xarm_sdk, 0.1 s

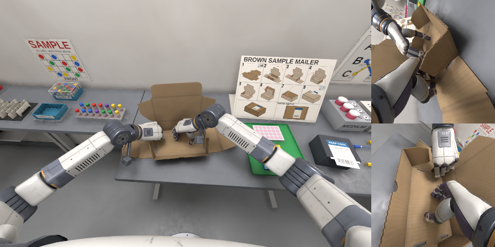R 522 36 18, 0 1 -100, 30 95 1, 52, tips 16 14 124, 21 80 126, 4 81 126, -12 81 121, -28 83 109. L 537 169 19, 55 10 -83, -18 98 -1, 0, tips 13 -34 107, 21 -47 105, 7 -48 64, -10 -44 55, -22 -42 51. Base. Head 3 50. Camera 120 4 619, 64 4 -77, 6 -100 0
right.set_servo_cartesian([522.3, 36.1, 17.5, 179.3, 0.1, 162.7])
right.set_gripper_position(458)
right.move_thumb(15.5, 13.9, 124.2)
right.move_index(20.8, 80.3, 126.0)
right.move_middle(3.5, 81.1, 125.7)
right.move_ring(-12.2, 80.8, 121.2)
right.move_little(-27.8, 82.8, 109.2)
left.set_servo_cartesian([537.5, 168.8, 19.4, -179.5, 33.9, -169.3])
left.set_gripper_position(0)
left.move_thumb(12.9, -33.8, 107.3)
left.move_index(20.6, -47.2, 104.8)
left.move_middle(6.5, -47.6, 64.0)
left.move_ring(-10.1, -43.9, 55.0)
left.move_little(-22.0, -41.8, 50.9)
base.move(0.0, 0.0, 0.0)
head.move(3.5, 50.3)

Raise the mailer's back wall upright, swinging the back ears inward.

right.set_servo_cartesian([524.3, 33.6, 3.7, 179.8, -0.2, 162.7])
right.set_gripper_position(438)
right.move_thumb(12.5, 16.0, 125.1)
right.move_index(20.8, 80.3, 125.0)
right.move_middle(3.7, 82.0, 126.2)
right.move_ring(-12.2, 80.6, 121.2)
left.set_servo_cartesian([537.8, 169.3, 5.5, -178.3, 34.9, -168.6])
left.move_thumb(18.3, -45.2, 100.8)
left.move_index(20.8, -44.1, 102.2)
left.move_middle(6.4, -45.4, 64.6)
left.move_ring(-10.2, -43.6, 55.3)
left.move_little(-21.4, -41.1, 51.0)
